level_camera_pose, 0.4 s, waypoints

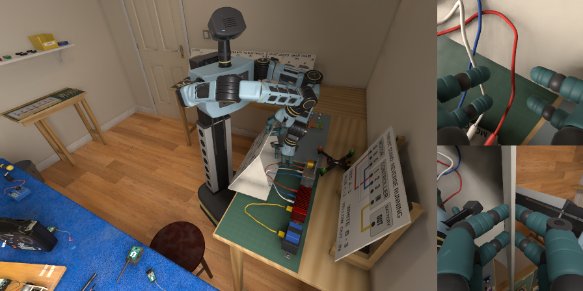R 197 551 784, -51 83 25, -74 -56 37, 0, tips 19 -6 130, 19 6 130, -19 6 130, -19 -6 130. L 262 756 775, -24 97 -1, -2 1 100, 37, tips 19 27 111, 19 -27 111, -19 -27 111, -19 27 111. Base. Camera 800, -5 62 78, 100 8 0
R549638446449583525426444537000t500500500i500500500m500500500r500500500 L566689444476597499498501600037t500500500i500500500m500500500r500500500 B500500500

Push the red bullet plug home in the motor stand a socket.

R549638446449582525426443537000t500528481i500458458m500459461r500539466 L567683443474597499498500600037t500501500r500499500
